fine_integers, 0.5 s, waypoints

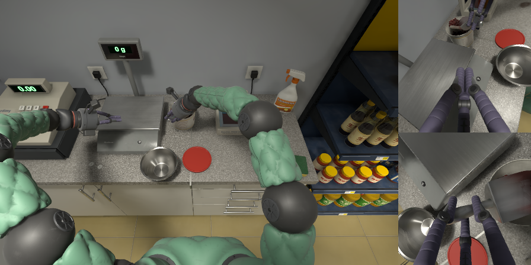R 682 132 1033, 24 54 -80, 96 -24 12, 29. L 606 339 1111, 45 -72 -53, -74 -63 22, 2. Camera 50 3 1783, 59 0 -81, -1 -100 0
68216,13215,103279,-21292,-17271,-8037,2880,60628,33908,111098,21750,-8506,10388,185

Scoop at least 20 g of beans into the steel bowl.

64629,9560,102465,-17447,-21873,-9507,27,60631,33898,111100,21756,-8505,10393,3
